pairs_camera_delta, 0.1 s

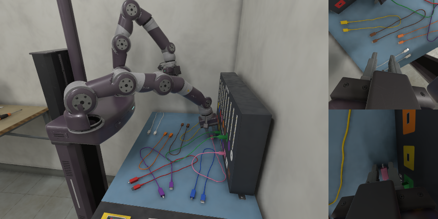R 268 139 1029, 30 81 51, 95 -22 -22, 26. L 62 -127 1063, 18 96 21, -79 27 -55, 30. Base. Camera 562, -3 -92 -40

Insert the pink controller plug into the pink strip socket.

R: position x=+3 y=+2 z=+0 rotation rx=+0.0 ry=+0.1 rz=-0.1 grip=-1 | L: position x=+1 y=+0 z=+0 rotation rx=+0.0 ry=+0.0 rz=+0.1 | base forward=+0 left=+0 turn_left=+0.0
